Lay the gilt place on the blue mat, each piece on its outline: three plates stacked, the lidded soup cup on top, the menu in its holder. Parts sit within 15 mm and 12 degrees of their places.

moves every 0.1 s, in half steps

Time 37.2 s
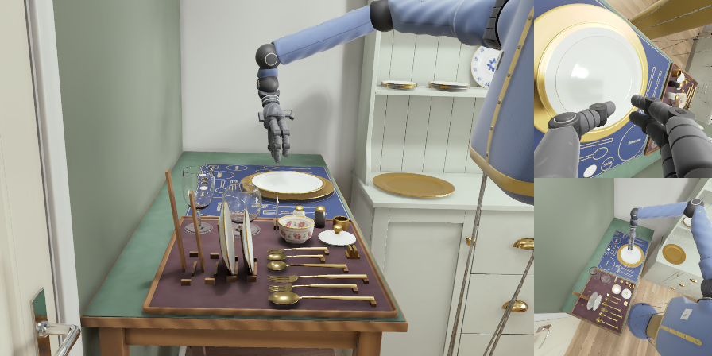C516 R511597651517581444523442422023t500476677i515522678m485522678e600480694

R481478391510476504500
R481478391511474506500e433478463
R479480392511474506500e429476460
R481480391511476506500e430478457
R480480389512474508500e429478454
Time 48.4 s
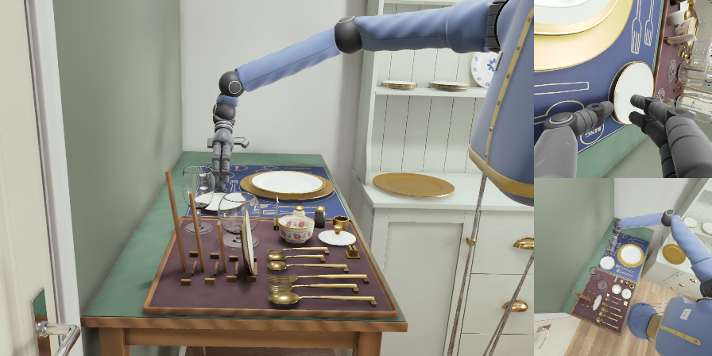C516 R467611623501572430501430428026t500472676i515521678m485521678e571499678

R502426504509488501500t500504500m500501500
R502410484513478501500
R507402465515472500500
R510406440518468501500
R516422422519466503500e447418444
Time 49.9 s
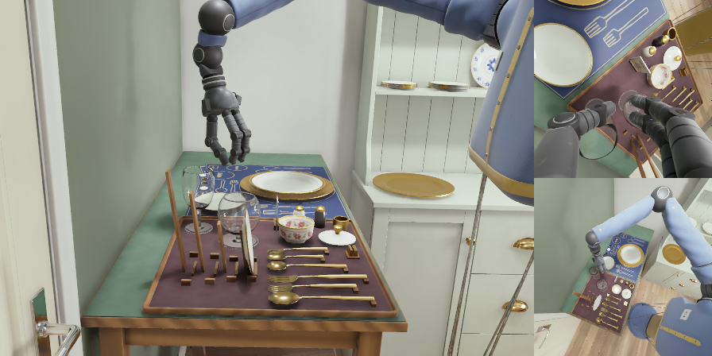C516 R478578560523596481573471438023t500476676i515522678m485522678e541453640

R522490396510466513500
R523490393509468516500
R524490395509468516500e470472422
R523490398509468516500e472470416
R523490393507468517500e474476416
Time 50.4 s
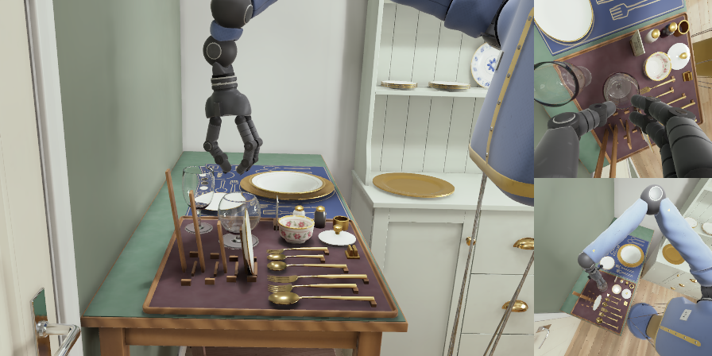C516 R482576532512599496592487463023t500477676i515522678m485522678e532444618

R523494389505466517500e476480415
R523496389502468516500e478484416
R524500391502468516500
R524508395502470516500
R522516402501472517500
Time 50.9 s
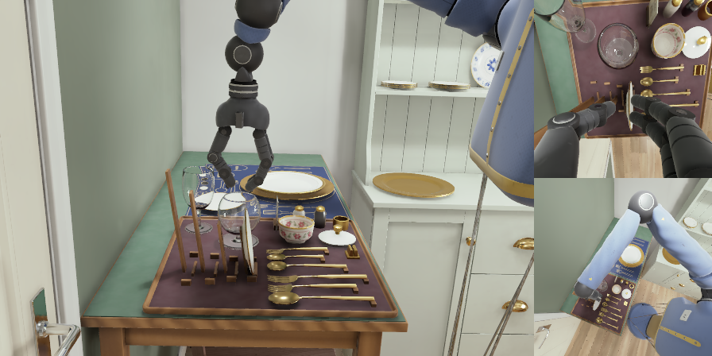C516 R487577503497600501600503491023t500477676i515522678m485522678e526440594

R518524428499478513500
R512528456499484509500
R506518482e494510485
R502506495498498501500
hold
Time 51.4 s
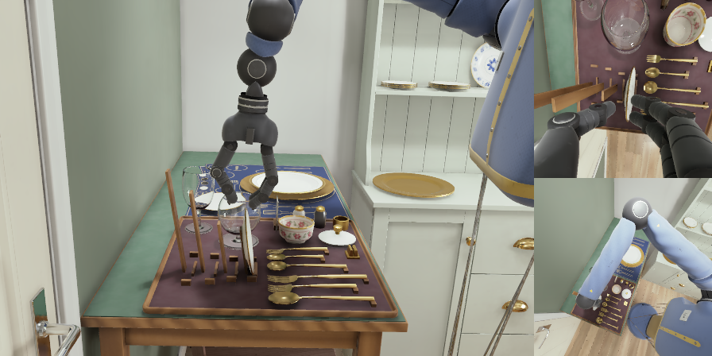C516 R489582495491600500600509501023t500477676i515522678m485522678e524442585

hold
hold
hold
R505516496t500504500i500496500m500495500
R509534496
R508540499t500504500i500496500m500495500
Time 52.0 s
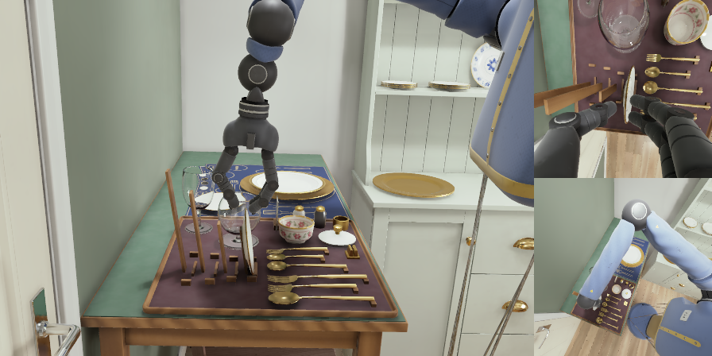C516 R489586495492600500600508501017t500479676i515520678m485519678e523445584

R506534500t500504500i500496500m500495500
R506522498t500504500i500496500m500495500
R505510496t500504500i500496500m500495500
R503502497t500504500i500495500m500495500
Rt500504500i500495500m500495500
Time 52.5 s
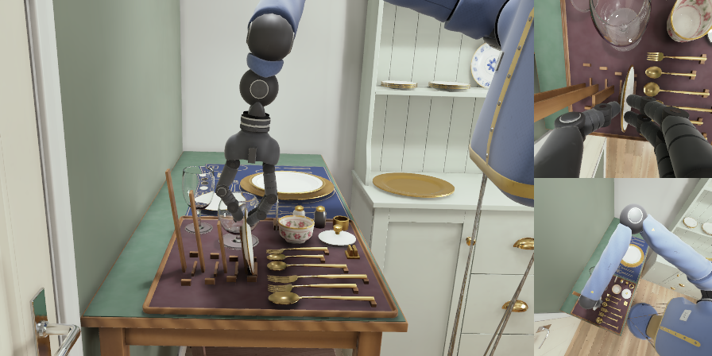C516 R490591495491600500600509501006t500485676i515514678m485512678e521449584

Rt500504500i500495500m500495500
Rt500499500i500495500
Rt500499500i500498500m500498499
Rt500504499i500498499m500496498
Rt500509497i500496498m500493497
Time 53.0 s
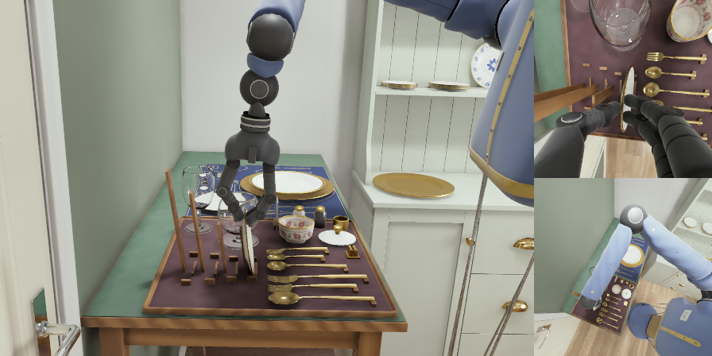C516 R490591495492600500600508501002t500486677i515510678m485509679e521449584

Rt500511495i500493496m500491496
Rt500510496
Ri500492497m500490496
Ri500492497
R501484497
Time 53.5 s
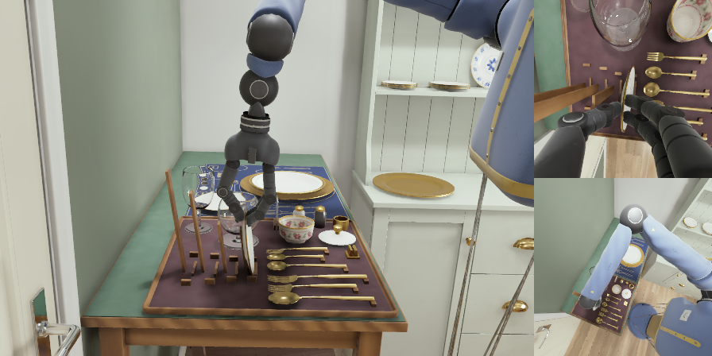C516 R490591495492600500600508501000t500488676i515510678m485509678e521449584

R497466499e507478501
R495448498
R494438496
R495444498
R495456498
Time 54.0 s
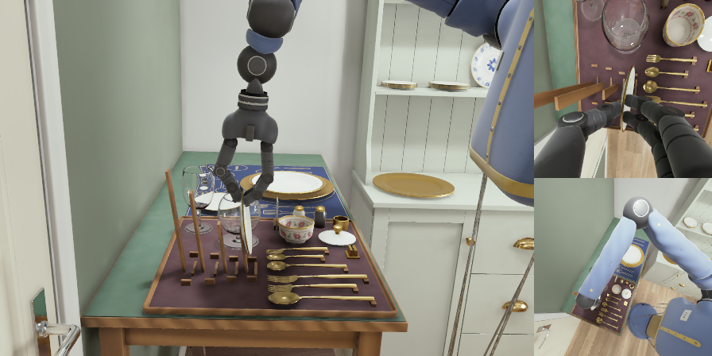C516 R489579495491600500600509501000t500488676i515510678m485508678e524440586

R498476496
hold
hold
R501498497
hold
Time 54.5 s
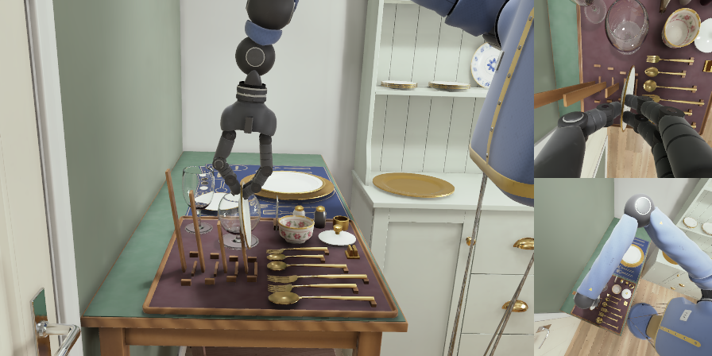C516 R488577495492600500600508501000t500488676i515510678m485508678e525439586

hold
R510496513500504500500
R517494532501508497500
R528490558500516494500e512498556
R538488577500524489500e518496575
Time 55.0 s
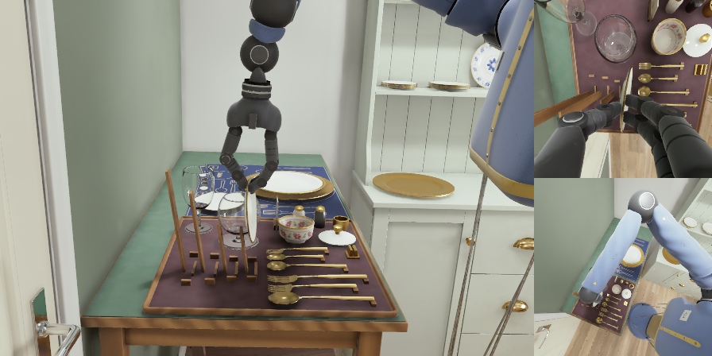C516 R492576504495600500600505492000t500488676i515510678m485508678e527438593

R542488591499528487500e522502590
R541486594498528486500e526508600
R538486597498530486500e532510604
R535488596498532486500e536512604
R532488599496532484500e545512609
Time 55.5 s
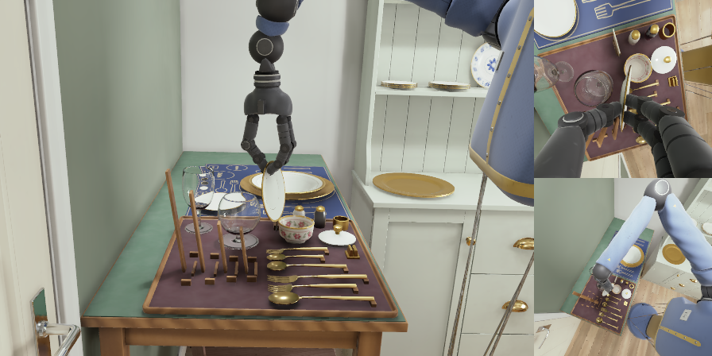C516 R503573531507600497593493465000t500488676i515510678m485508678e536439620

R530486600496532484500e551512609
R527484603494534485500e559518612
R525486602494532485500e563524610
R523488603492534486500e571524609
R521488604493534488500
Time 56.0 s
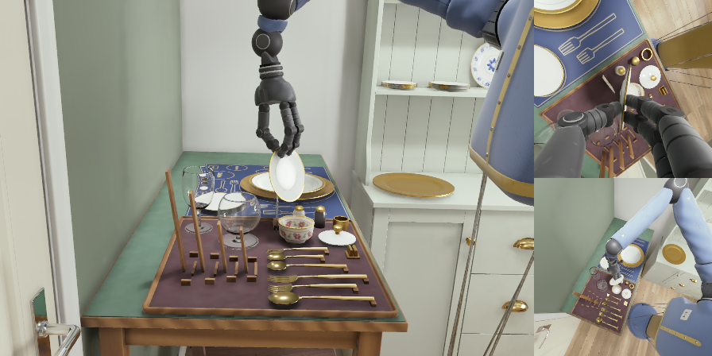C516 R510570559516598486576478439000t500488676i515510678m485508678e553443651

R517486603493534488500
R514486602491532489500e584532593
R512488603489532489500e591528590
R511488606489534489500e593530583
R509486605489534489500e592534577
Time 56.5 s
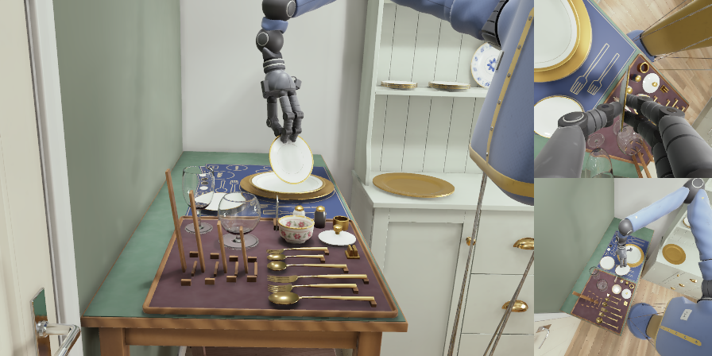C516 R514567588519593470551464422000t500488676i515510678m485508678e578451676

R510488604488532492500e594536570
R509488606489532494500e596536564
R511488606489532494500e595538558
R511492606489532494500e590538550
R510500604487530495500e585540543
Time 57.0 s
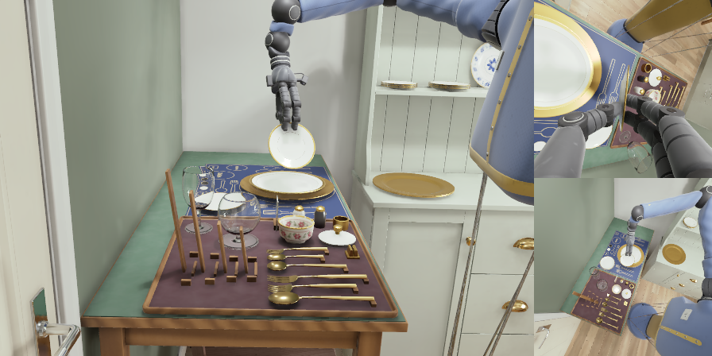C516 R517565618513588454523452415000t500488676i515510678m485508678e605460693

R510508604488530496500e582542537
R511520599488530498500e579556534
R509534589491526499500e563564528
R509548580491522499500
R506564562493514499500
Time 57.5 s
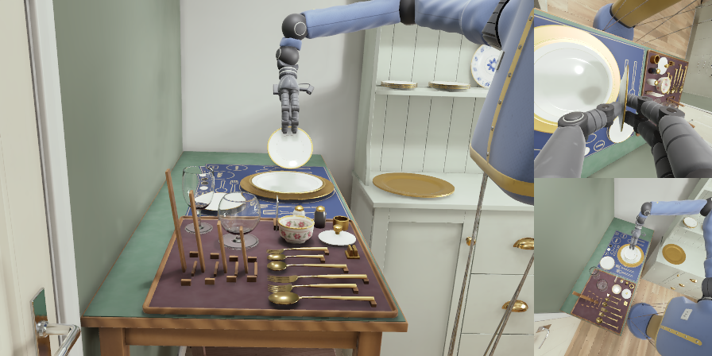C516 R519575643501582443502443418000t500488676i515510678m485508678e625475701

R505578543
R504574520
R502560506503500501500
R503542503e491526499
R502532506
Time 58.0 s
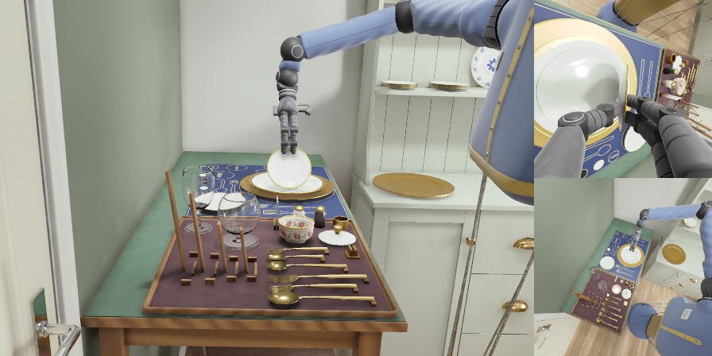C516 R520593648502582443501443418000t500488676i515510678m485509678e624482701

R504530520498500501500
R502528536
R500542552496502502500
R499558555494502500500
R499560546
